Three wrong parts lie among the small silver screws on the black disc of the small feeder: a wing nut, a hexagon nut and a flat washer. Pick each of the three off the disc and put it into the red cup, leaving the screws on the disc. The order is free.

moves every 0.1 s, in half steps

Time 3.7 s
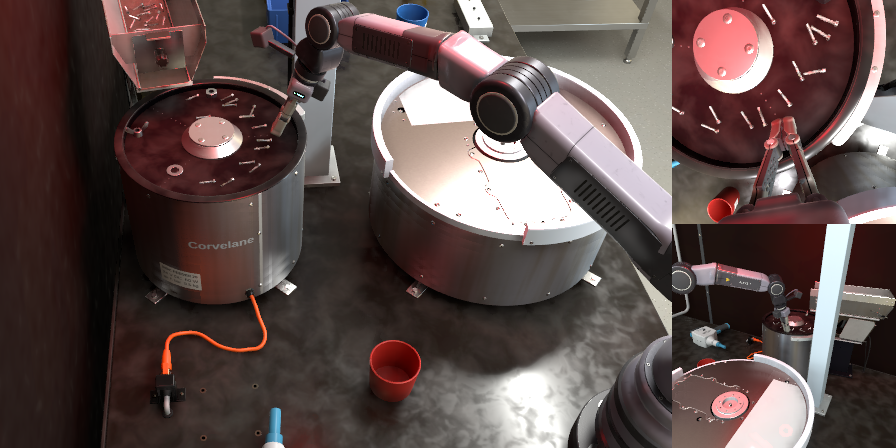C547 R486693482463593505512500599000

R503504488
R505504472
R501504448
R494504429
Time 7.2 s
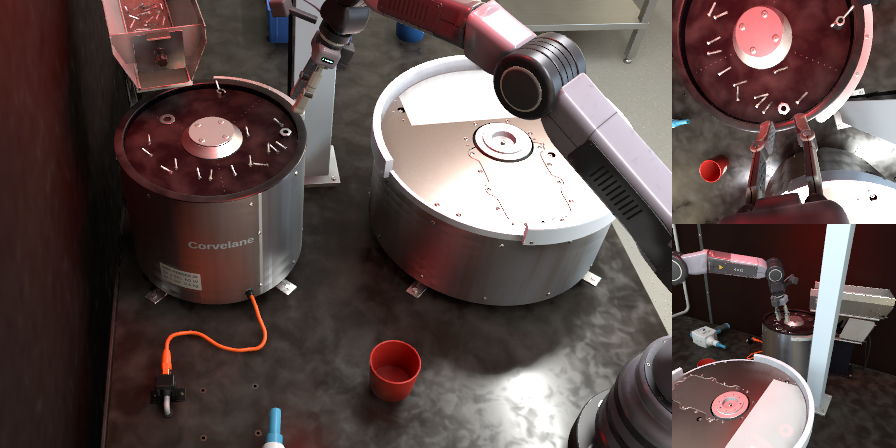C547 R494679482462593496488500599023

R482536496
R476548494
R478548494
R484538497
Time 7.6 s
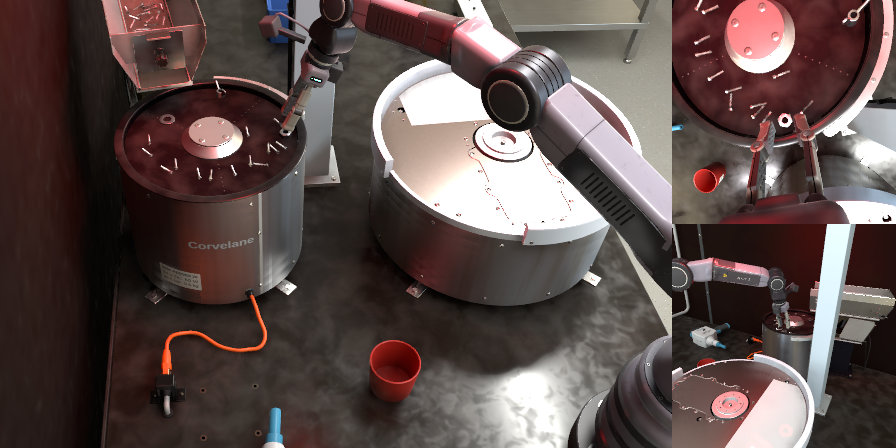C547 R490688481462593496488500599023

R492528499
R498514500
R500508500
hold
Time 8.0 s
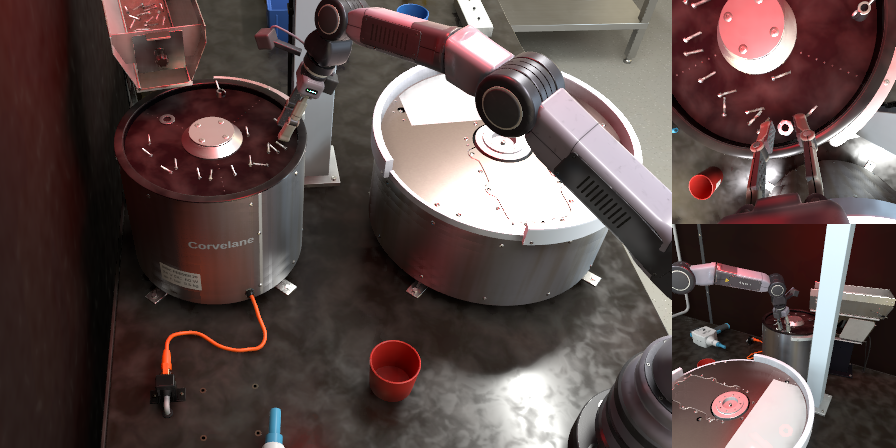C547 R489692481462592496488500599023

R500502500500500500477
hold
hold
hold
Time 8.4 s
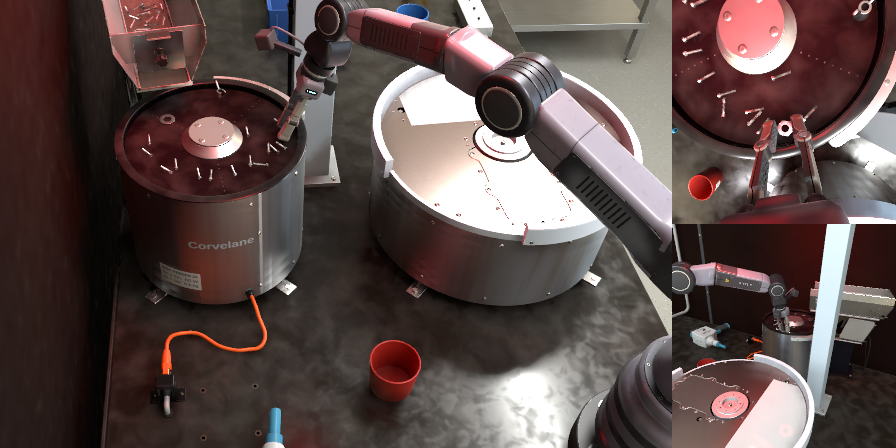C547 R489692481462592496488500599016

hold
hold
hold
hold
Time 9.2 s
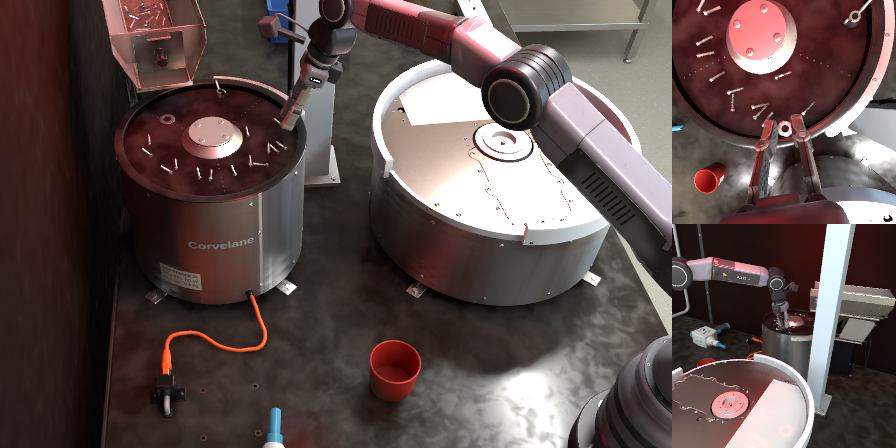C547 R491685480463593496489499599015

R546462462509508495500
R546496440511510493500
R547518424513512491500
R550528414513512491500
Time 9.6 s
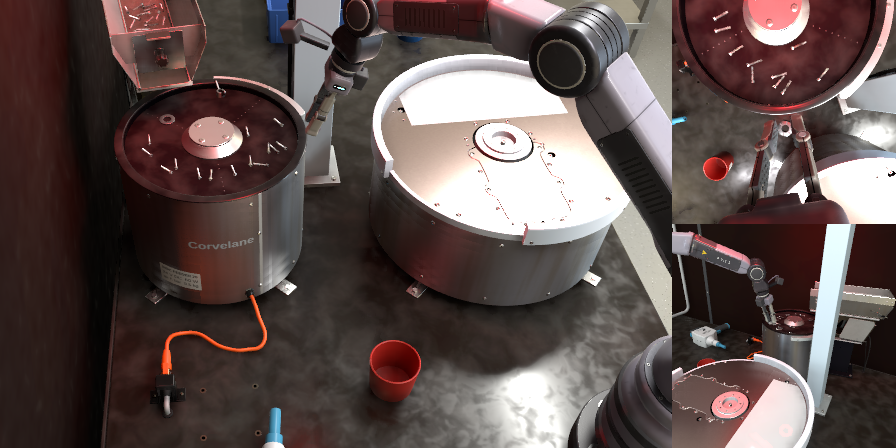C547 R501681469467594506496492600015

R553534408511512493500
R553540408509510495500
R553546408507506495500
R550550410503504494500
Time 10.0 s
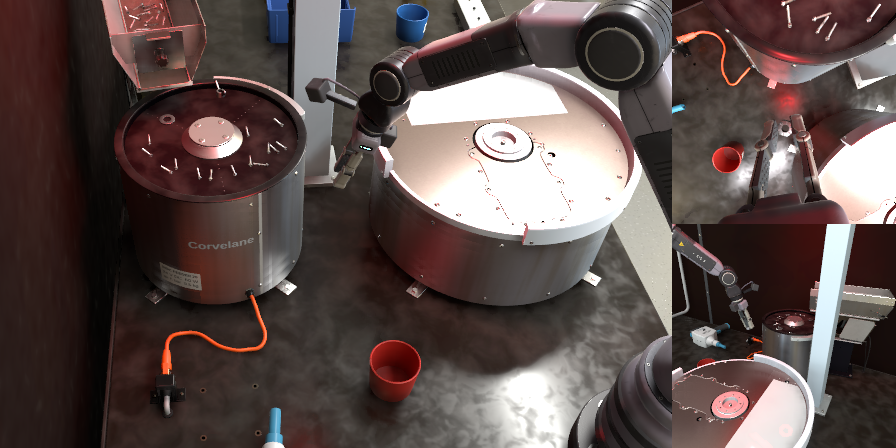C547 R512690450471594515502485599015

R550552412
R548554412498500498500
R548554414496498498500
R548556414496496498500
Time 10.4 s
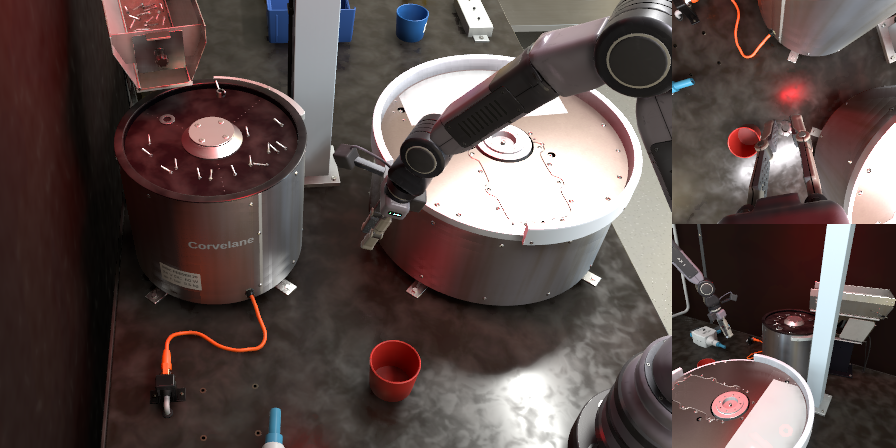C547 R522701431473595515502486599015

R548558416496494498500
R545564420496492500500
R538572431496494500500
R527584450496496498500
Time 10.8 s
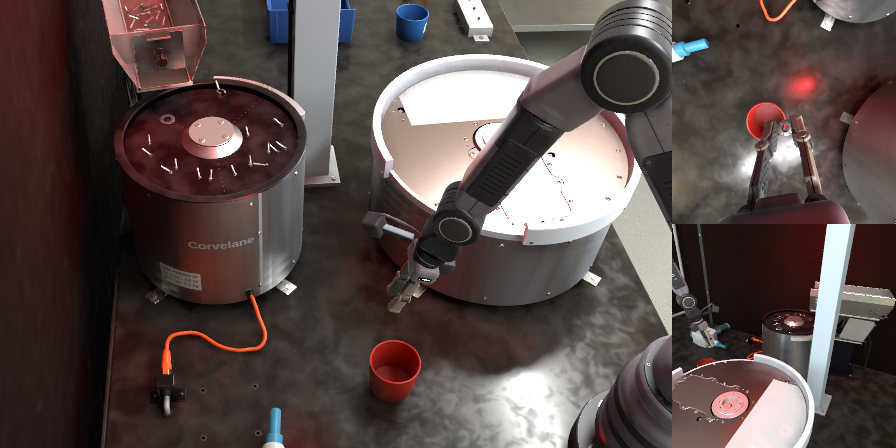C547 R532714415473596511498488599015

R517580469498496498500
R507560485
R502536496
R500516500
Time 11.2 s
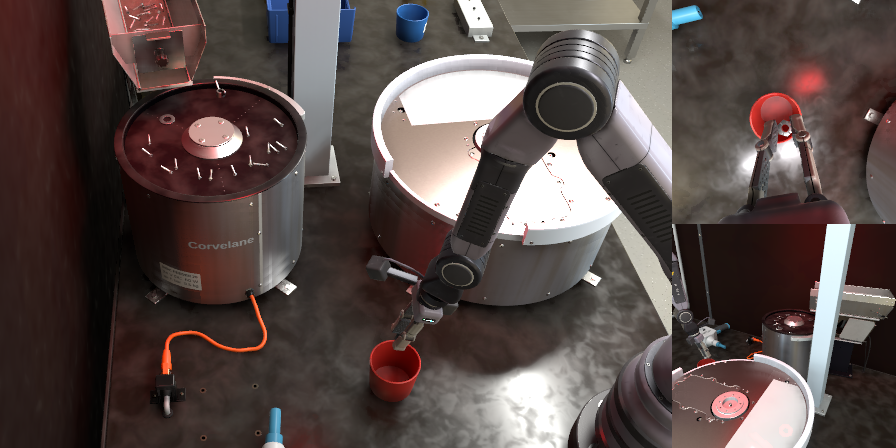C547 R534728411473596510496489599015

hold
hold
R497520494500498500500
R495544488500496500500
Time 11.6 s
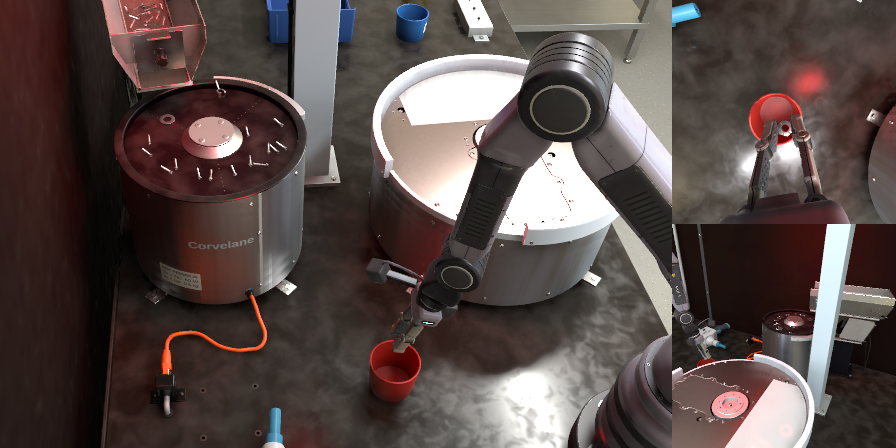C547 R534730410473596509495489599015

R495560489500496500500
R498564496
R500558498
R500544500
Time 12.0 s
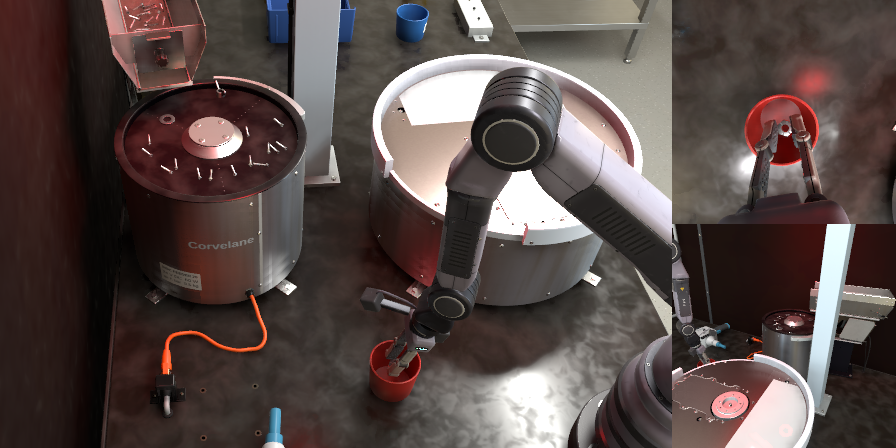C547 R533742409473596509494489599015

R500524500
R500510500500500500510
R500502500500500500507
hold
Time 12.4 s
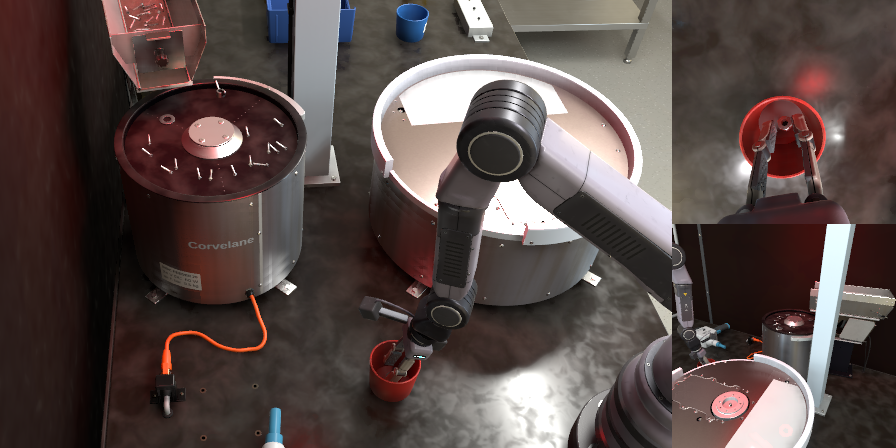C547 R533746409473596509494489599022

R500500500
hold
hold
hold
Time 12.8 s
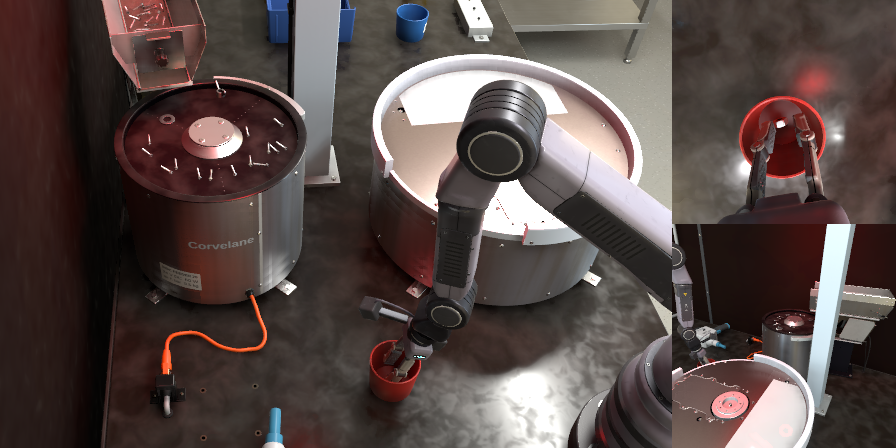C547 R533746409473596509494489599022

R500474500
R500444500
R500418502
R495402508
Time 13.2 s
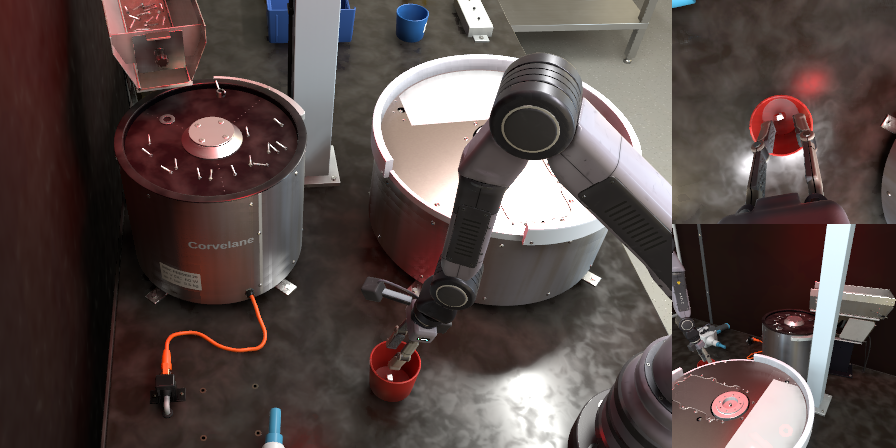C547 R533733409473596509494489599022

R484402525502506504500
R470410543501512506500
R458424560501516508500
R449432570503516508500
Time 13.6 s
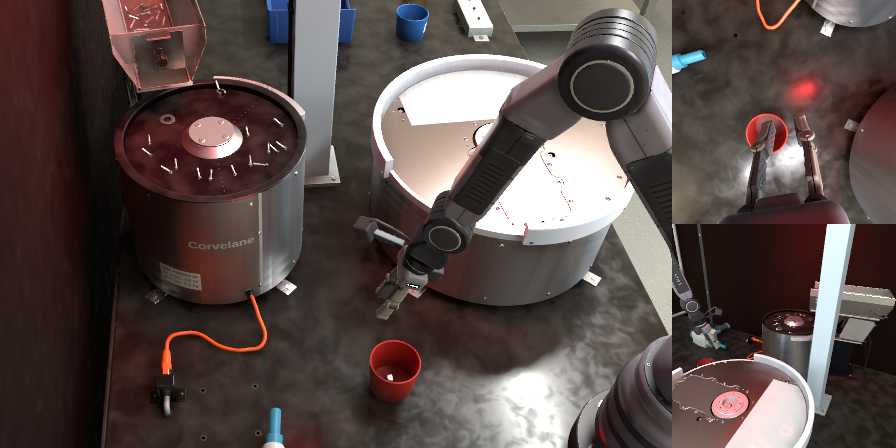C547 R526715419470594513503488599022

R447436573503516508500
R449436576503516510500
R451438576503514510500
R449438576503514510500
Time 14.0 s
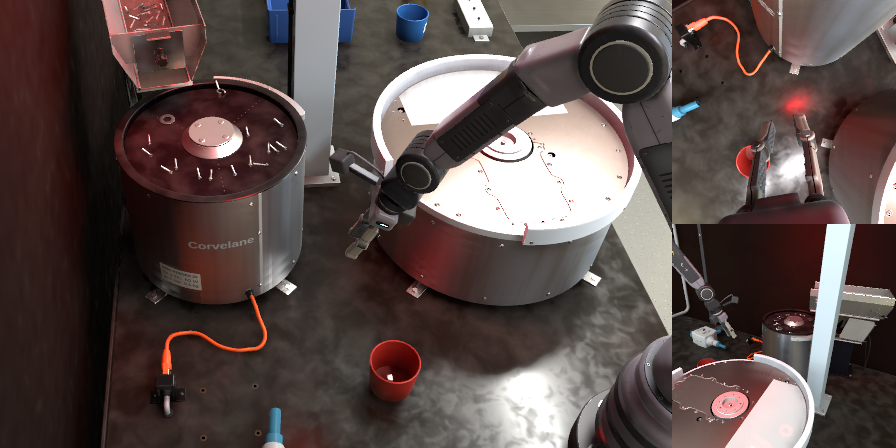C547 R515701435465592518515486598022

R447440575505514511500
R447442577505514512500
R447446579505514514500
R444450581505514516500
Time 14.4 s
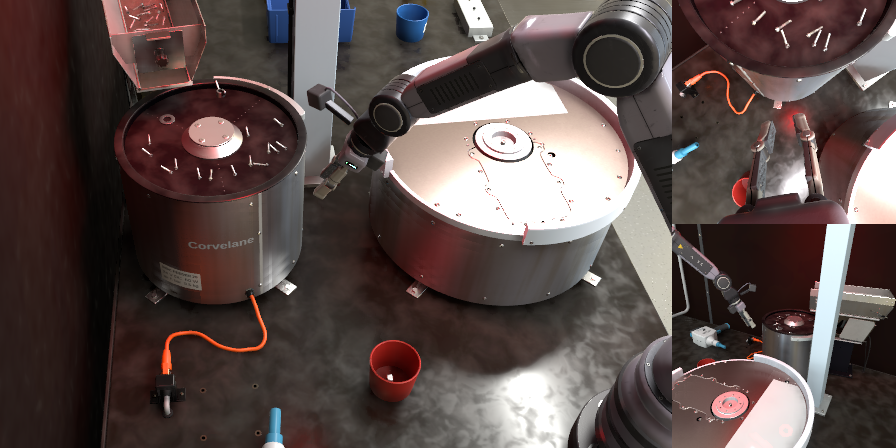C547 R503689451458588525526485595022

R442458581504514518500
R440464583504514522500
R440470587504516524500
R440474589504516526500
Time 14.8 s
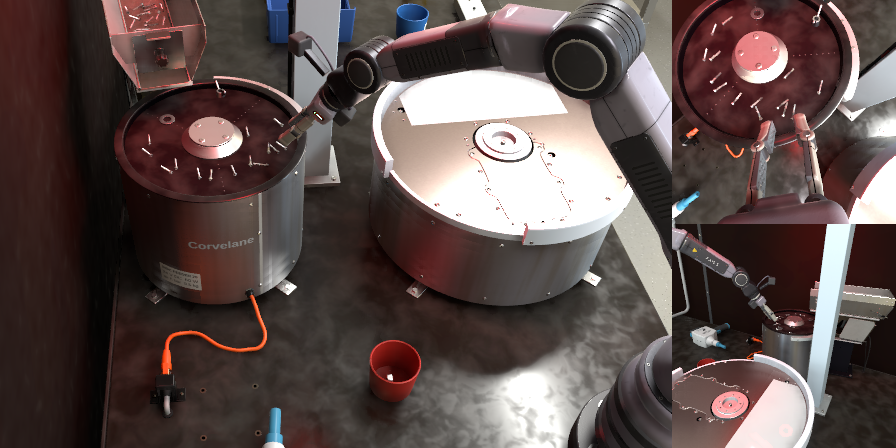C547 R491682469448579532539489591022

R440480589505514529500
R438486589505514531500
R440492585503514532500
R447496577503512530500
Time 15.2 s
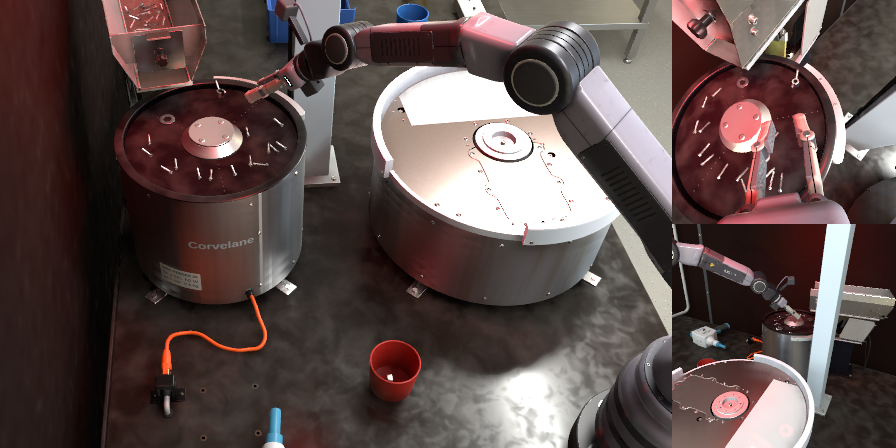C547 R478679488436566539550496587022

R461500559504508522500
R472500538503504516500
R486500517501502508500
R495500506
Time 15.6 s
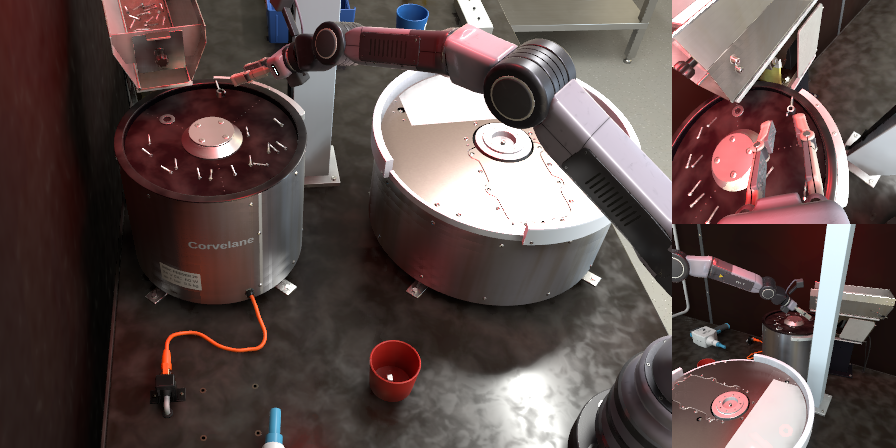C547 R473679495431559542552500585022

hold
hold
R485518509
R472536520
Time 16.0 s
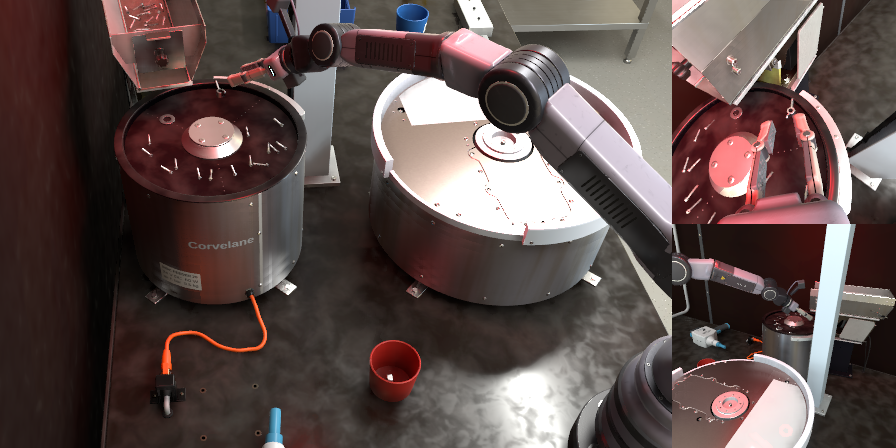C547 R471681496431559542552500585022

R464548525
R464546525
R474540518
R487530509
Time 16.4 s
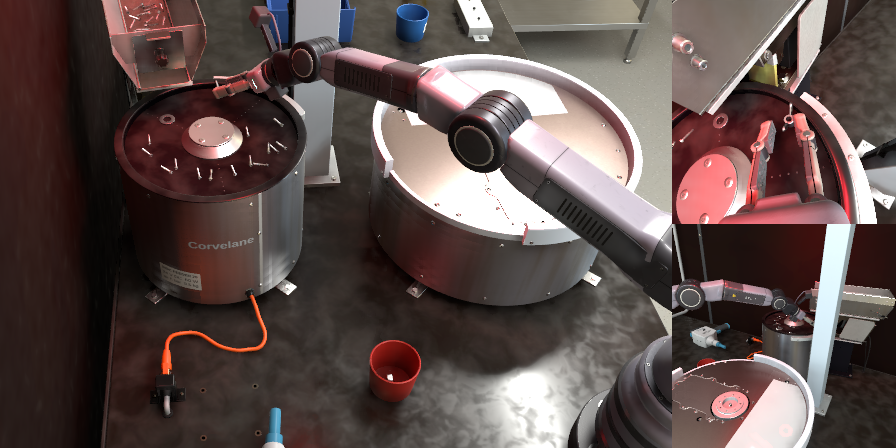C547 R465690500431559542552500585022

R494516503
R498508502
hold
R500500500
hold
R500498500500500500478
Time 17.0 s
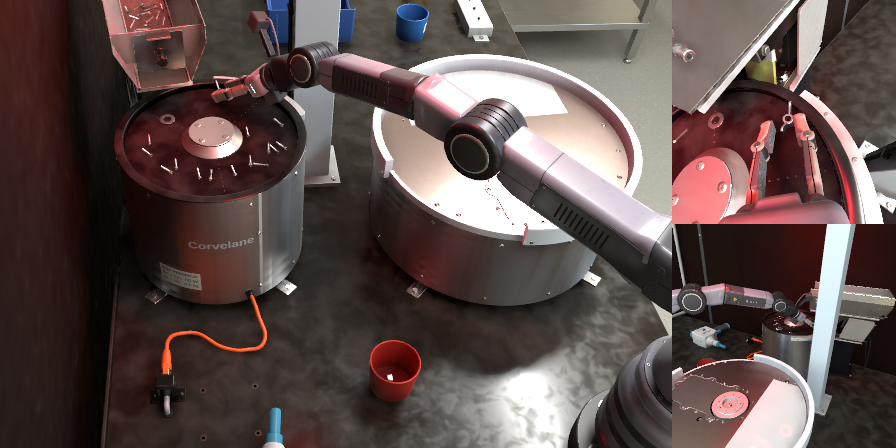C547 R464692501431559543552500585022

hold
R500500500
hold
hold
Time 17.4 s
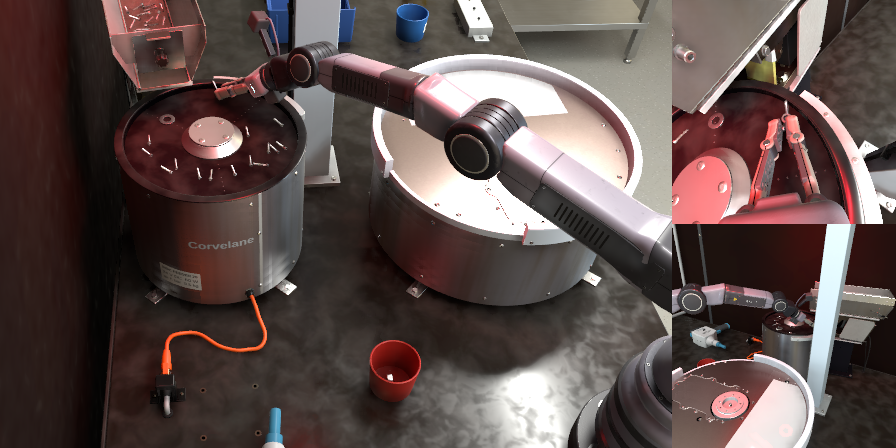C547 R464692501431559543552500585003

hold
hold
hold
hold
hold
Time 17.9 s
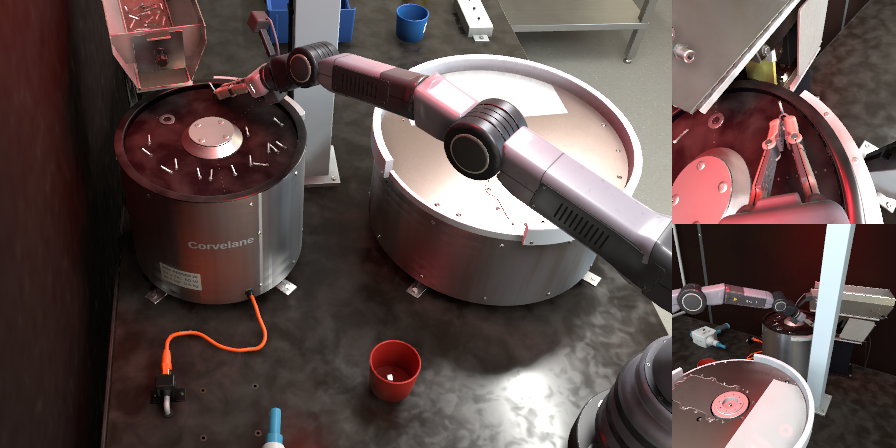C547 R464692501431559542552500585002

R504482496
R511464493
R528446482
R545440470502498498500
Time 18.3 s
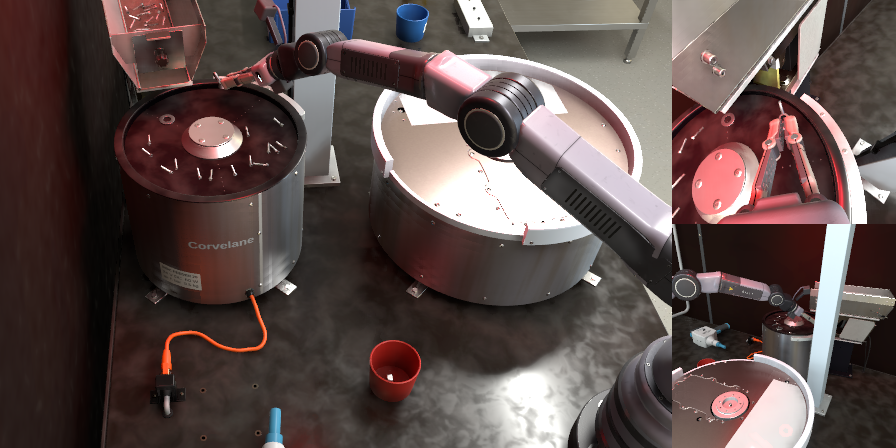C547 R468684498431559543552500585002

R554444455507492489500
R555460445512484479500
R552478434511480473500
R553492427507482470500
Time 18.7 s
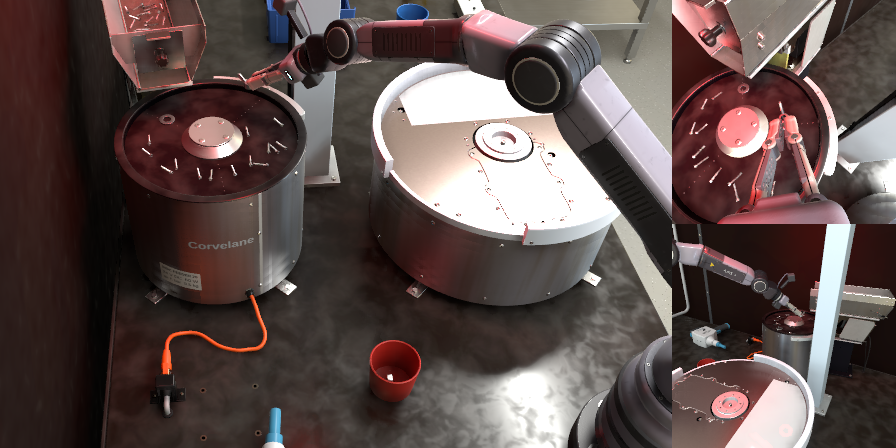C547 R480676486436566540541486590002

R556504419499486468500
R560512413491492467500
R562518411487494471500
R562524411486496473500
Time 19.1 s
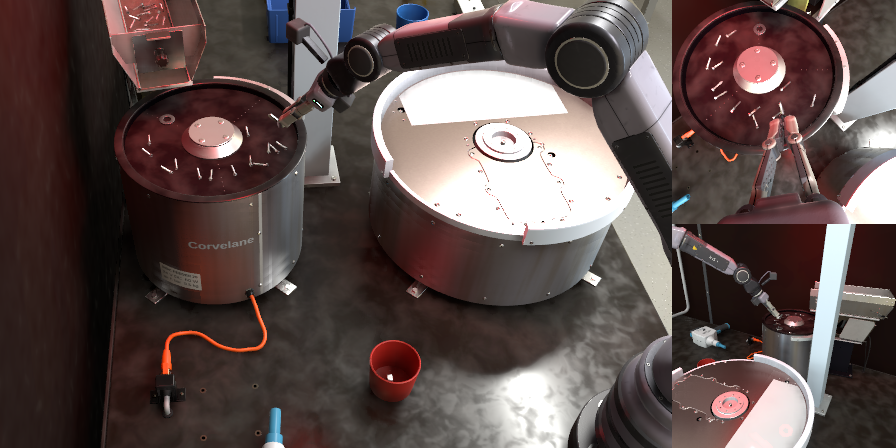C547 R493679468449580532532483593002

R560532413488496477500
R560538415490494481500
R558542415491492483500
R558544417493492485500
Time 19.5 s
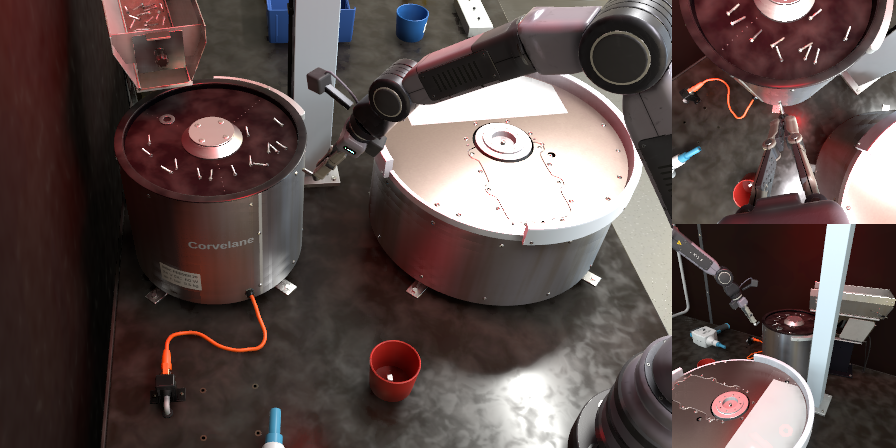C547 R505687449459588524525485596002

R556546417493492487500
R556548419493490487500
R556550419493488489500
R556550419495488489500
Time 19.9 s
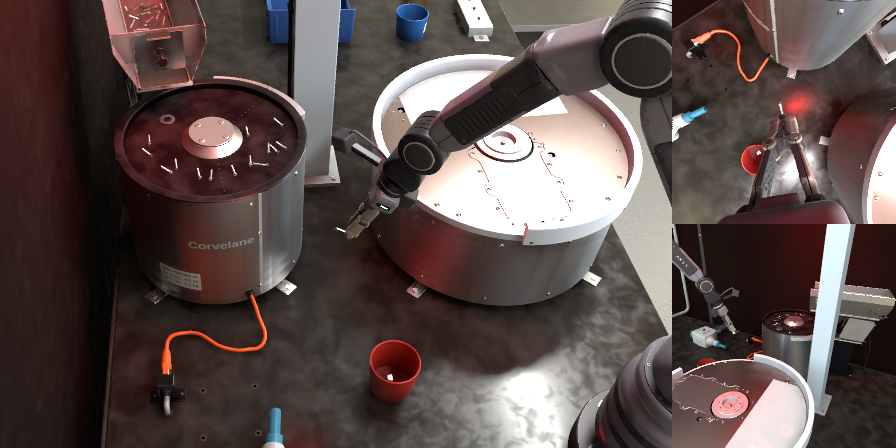C547 R518697432465592517517488598002

R556548419495488489500
R556550419495488489500
R553556423495486489500
R549564430497486492500
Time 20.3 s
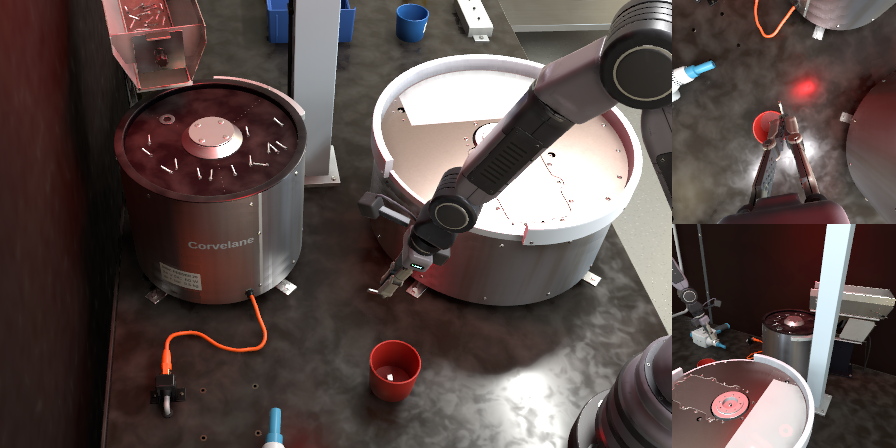C547 R529708415471595511506490599002

R537576447497490494500
R523580464498492496500
R512566481
R505544492
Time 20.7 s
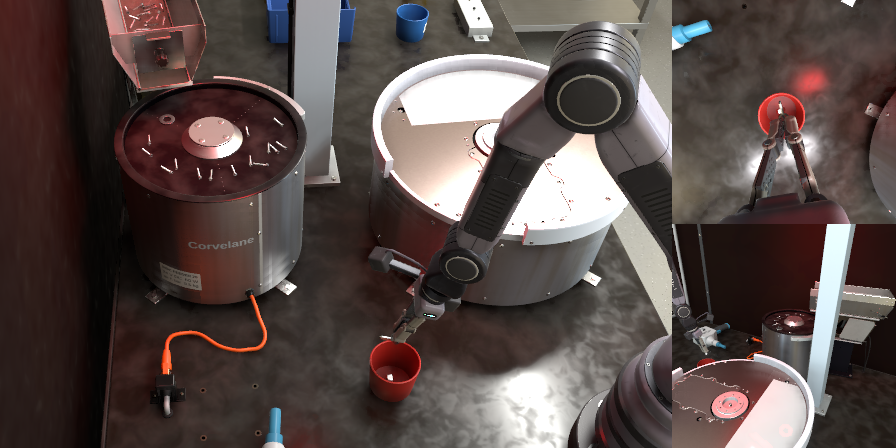C547 R534723409473596509501491600002

R500522498
hold
R500500500500500498500
hold
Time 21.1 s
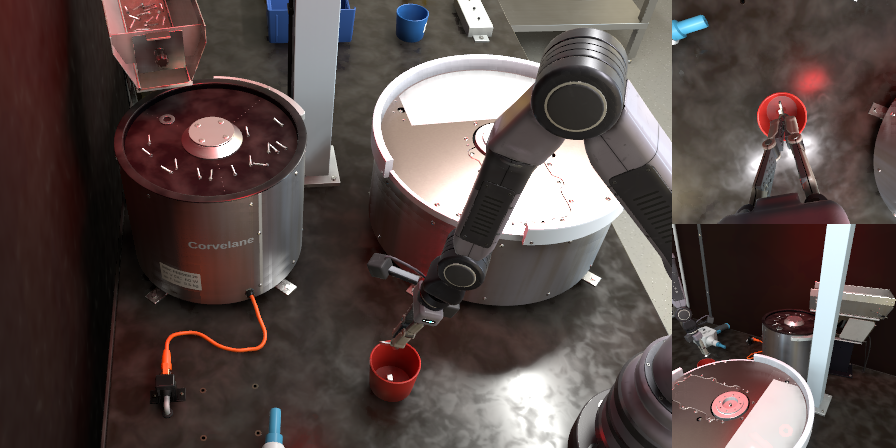C547 R534725409473596509501491600002

hold
R500524502
R500550502
R500566500
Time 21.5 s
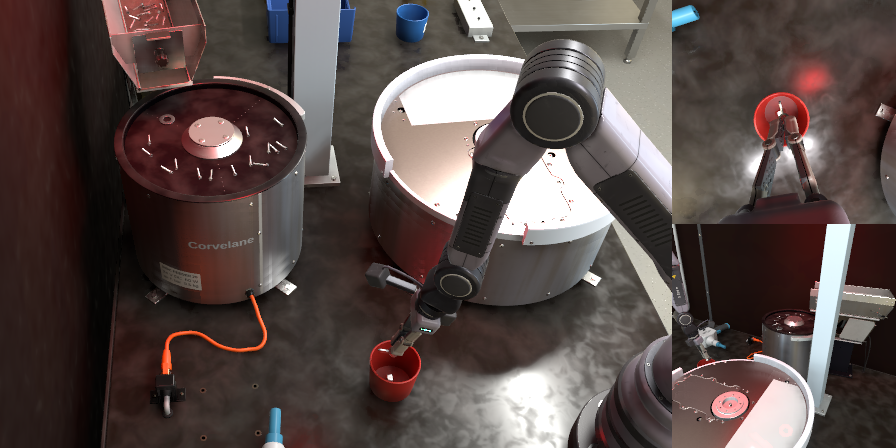C547 R534732409474596509501491600002

R500570500
R500562500
R500548500
R500528500
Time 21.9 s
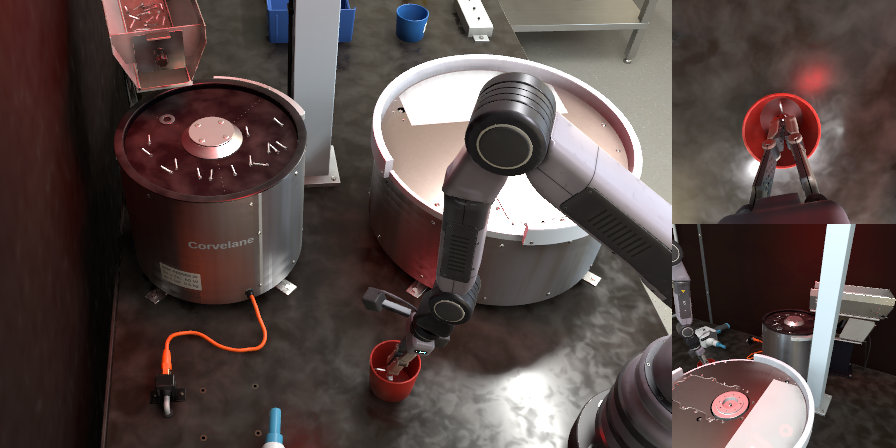C547 R534744409473596509501491600002

R500512500500500500510
R502506500500500500509
hold
hold
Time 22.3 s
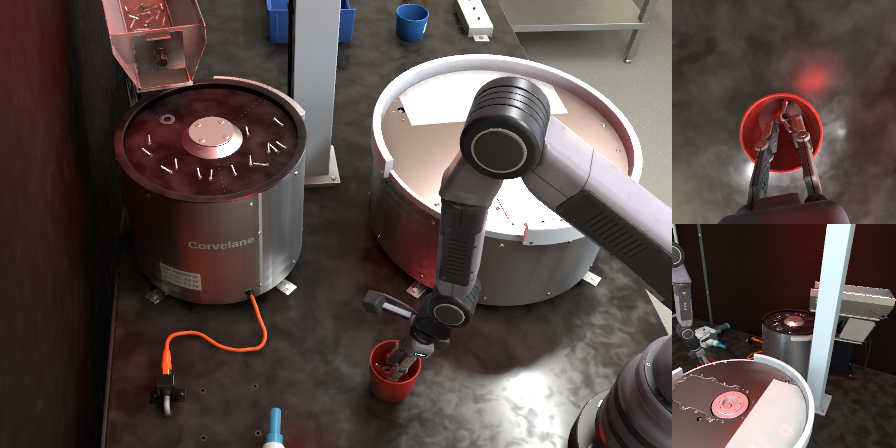C547 R534745409473596509501491600015

hold
hold
hold
R500494500
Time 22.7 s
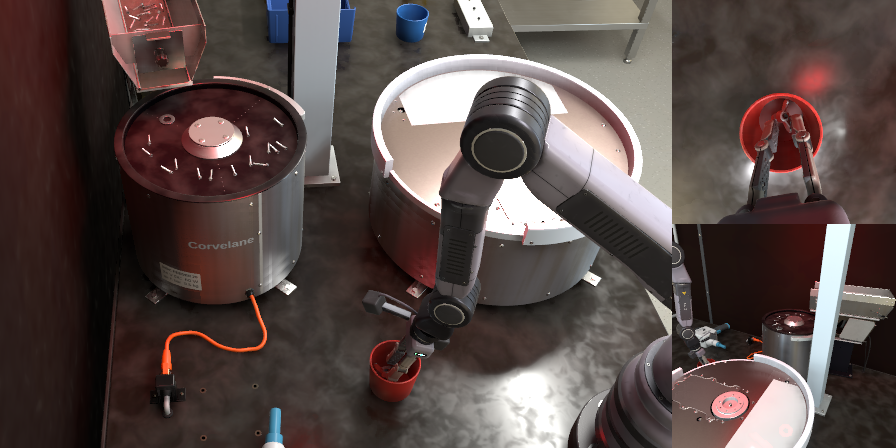C547 R534744409473596509501491600015

R500474500
R500448500
R496420502
R491404505500500500485
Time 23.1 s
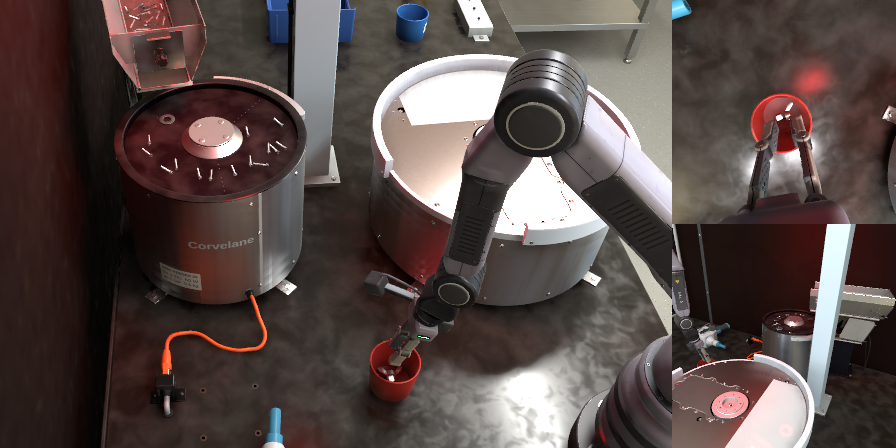C547 R533732409473596509501491600015

R474402518500502500500
R455410530500504502500
R440422539500506502500
R434430544500506502500
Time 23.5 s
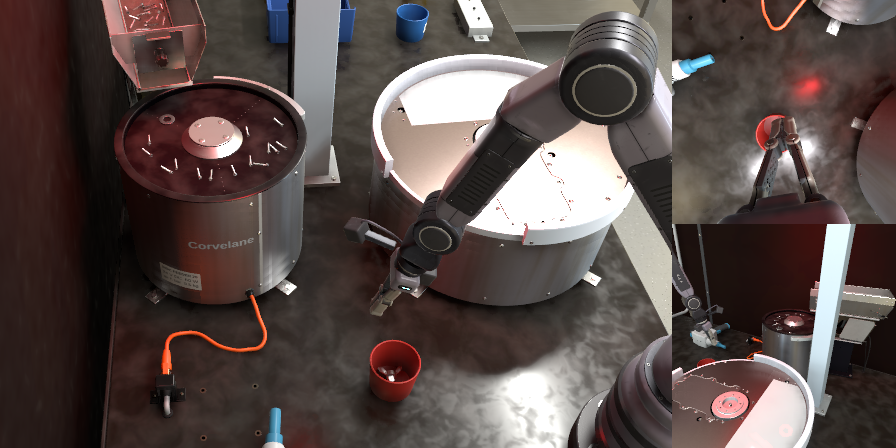C547 R523713416472596510505491599000

R429432548502506502500
R429432548502504502500
R427434548500504504500
R427436550500504504500
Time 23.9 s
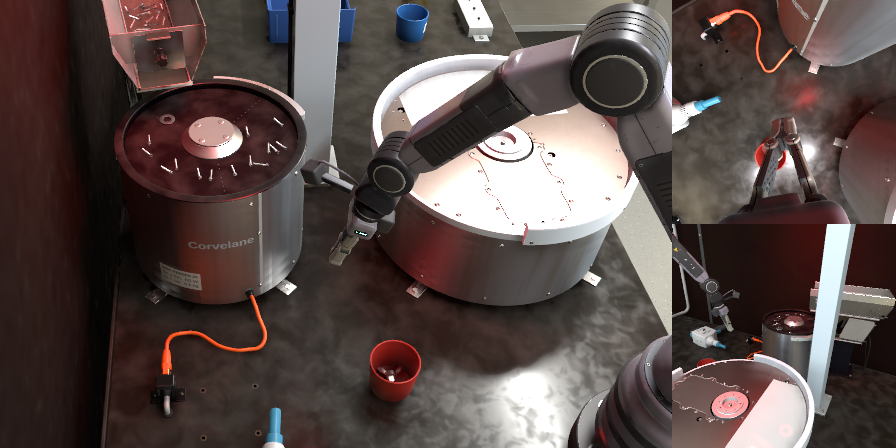C547 R508699426471595511508491599000

R425440551500504504500
R423444551498504504500
R421450551495504506500
R419456555495502506500
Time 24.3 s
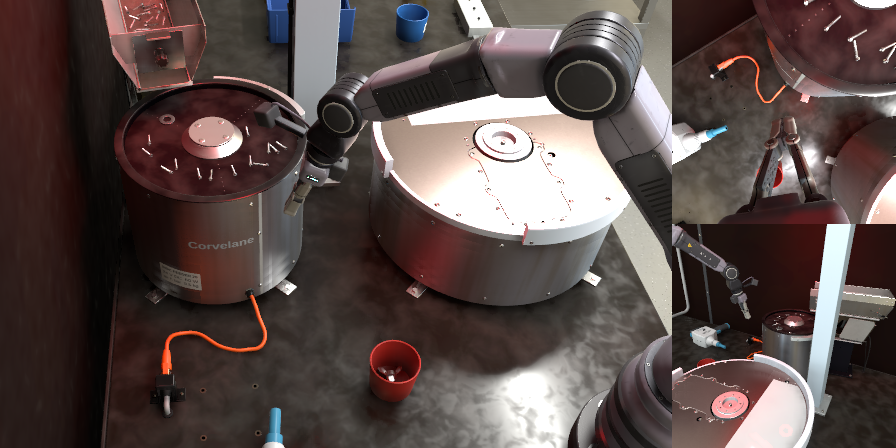C547 R492687437468594510511493599000

R417462557493502505500
R413472556491502507500
R417494551493500507500
R424516541495500506500
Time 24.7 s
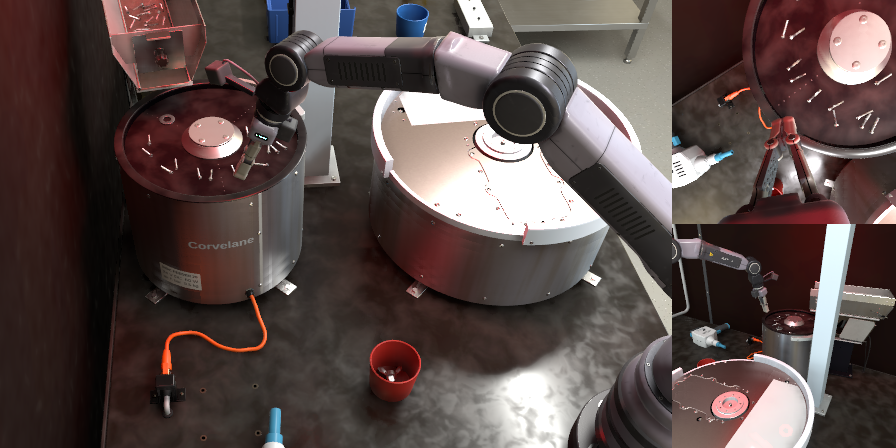C547 R474684448465594505512499599000

R443536525498500504500
R465546511
R484540503500500502500
R494528499
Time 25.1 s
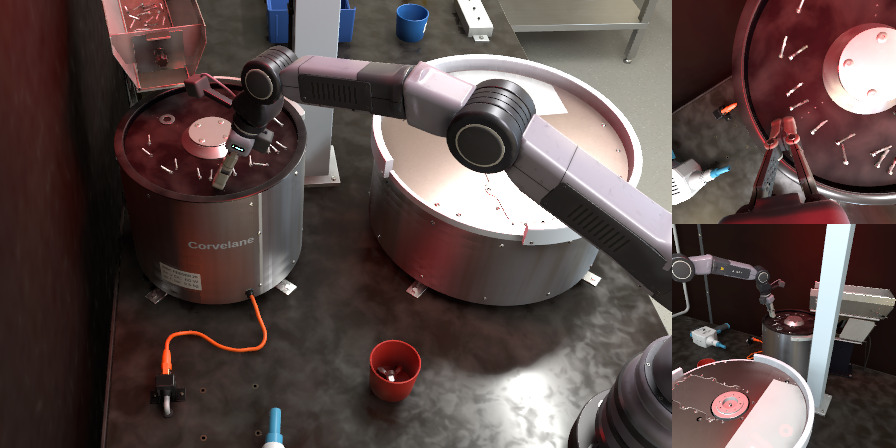C547 R468692450464593504512500599000

R498514500
hold
hold
R512506505
R527506511
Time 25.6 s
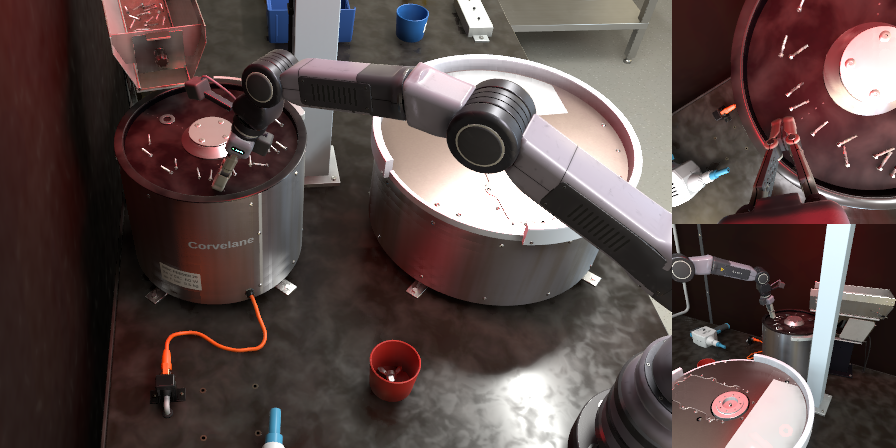C547 R468693450463593505512500599000

R548506524
R561506538
R563506554
R558504564
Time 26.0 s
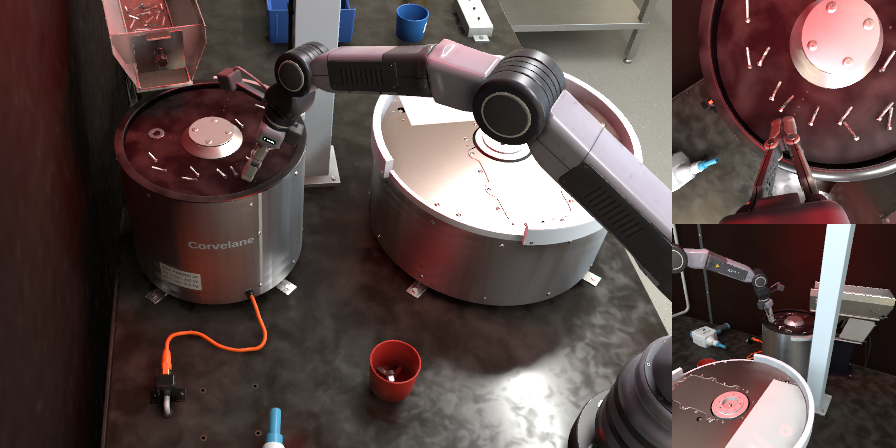C547 R479693457463593504512500599000

R548504573
R535504576
R523504578
R511504577
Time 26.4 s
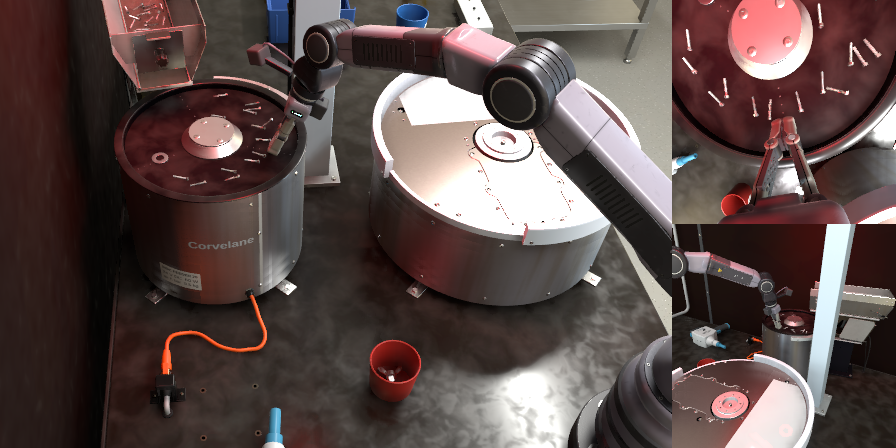C547 R486693473463593504512500599000

R503504560
R498504540
R498504520
R501504508
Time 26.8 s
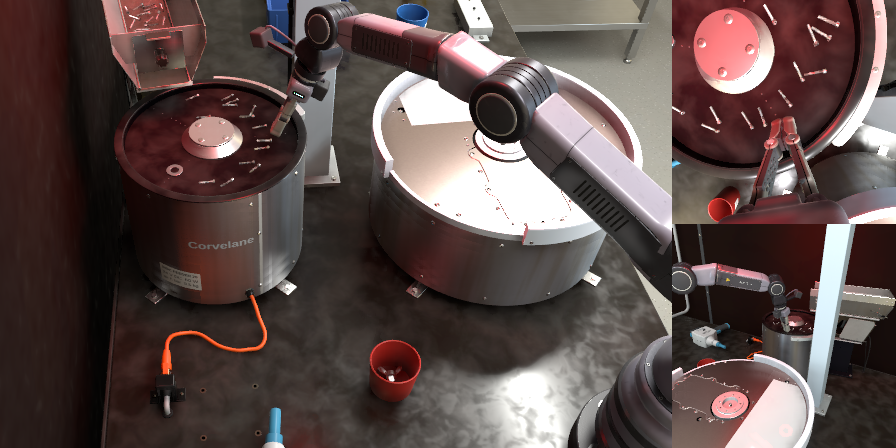C547 R486693482463593504512500599000

hold
hold
R506482501
R504460496
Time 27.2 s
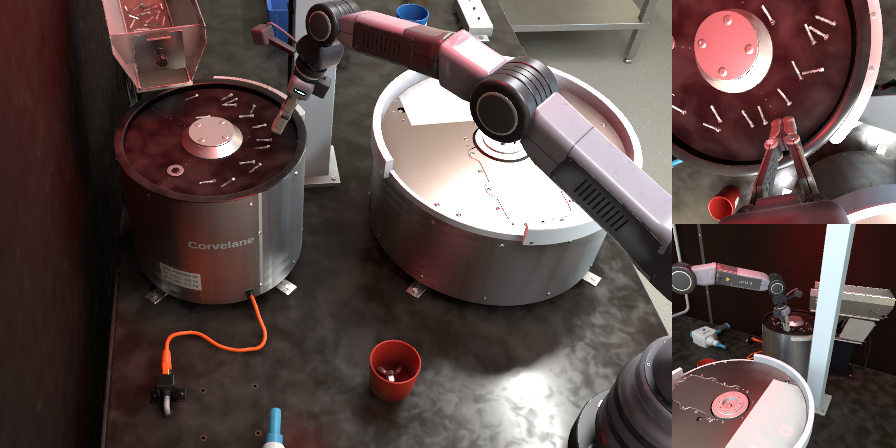C547 R487690482464593504512500599000

R490444481504504504500
R471448461505506509530
R449464447505508514500
R431486438506510519500
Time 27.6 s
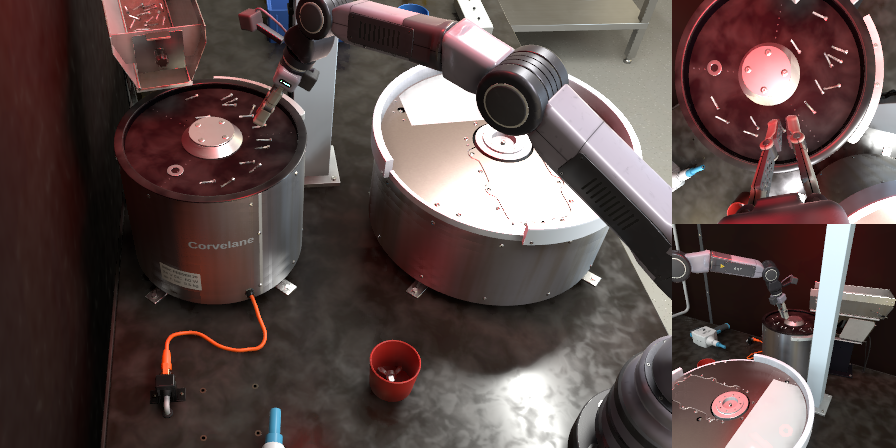C547 R479682473457590509517498599010

R424498435506510521500
R424498435504510520500
R427498439502508520500
R437498446500508518500
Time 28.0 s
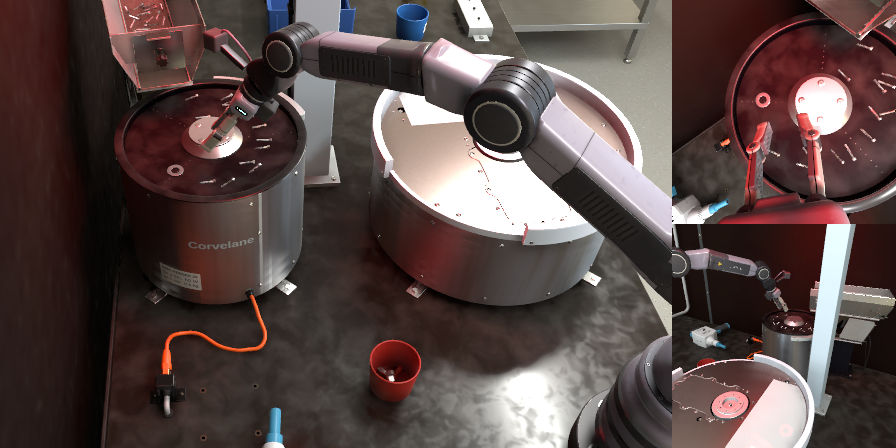C547 R463681460445582515524498597030

R453500460501506514500
R470500475501504510500
R485500489
R494500495
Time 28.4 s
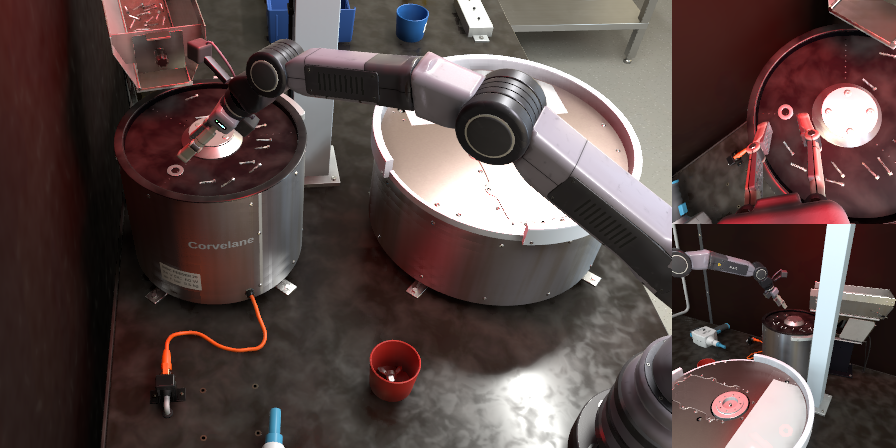C547 R458681455441579517527500596030

hold
hold
R488518505
R473538510
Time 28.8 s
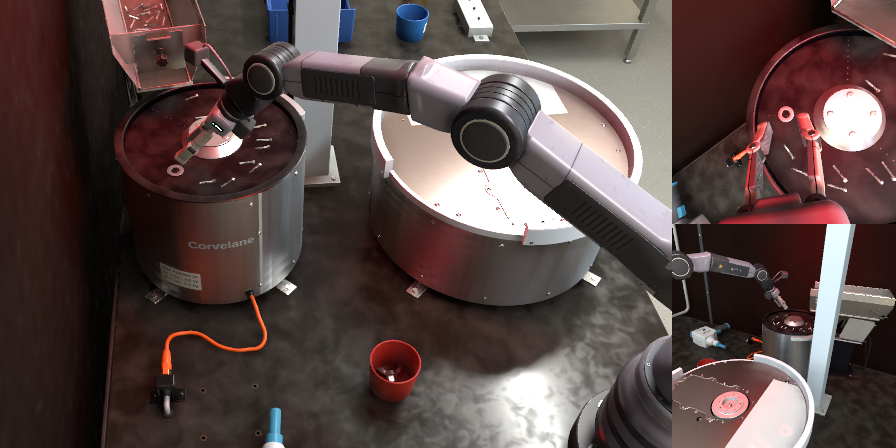C547 R456684456441579517527500596030

R467548509
R471544507
R482536504
R492528503
